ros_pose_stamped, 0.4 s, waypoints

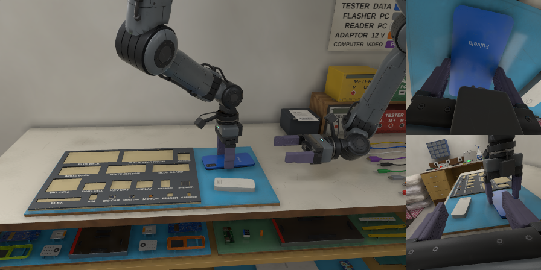R 120 -113 97, 37 93 0, 93 -37 0, 94. L 257 -5 27, 0 -1 -100, -96 28 0, 76. Base. Camera -499 472 499, 81 -42 -40, -46 -89 1
right_pose: {position: {x: 0.1204, y: -0.1134, z: 0.0972}, orientation: {x: -0.586, y: -0.396, z: -0.586, w: 0.395}}
right_gripper: {position: 0.0940}
left_pose: {position: {x: 0.2573, y: -0.0049, z: 0.0267}, orientation: {x: 0.602, y: -0.798, z: 0.002, w: 0.002}}
left_gripper: {position: 0.0759}
base: {forward: 0.0000, left: 0.0000, turn_left: 0.000}

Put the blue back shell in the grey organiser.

right_pose: {position: {x: 0.1204, y: -0.1139, z: 0.0970}, orientation: {x: -0.584, y: -0.401, z: -0.586, w: 0.393}}
left_pose: {position: {x: 0.2441, y: -0.0050, z: 0.0588}, orientation: {x: 0.598, y: -0.801, z: 0.003, w: 0.002}}
left_gripper: {position: 0.0681}
base: {forward: 0.0003, left: 0.0000, turn_left: -0.001}
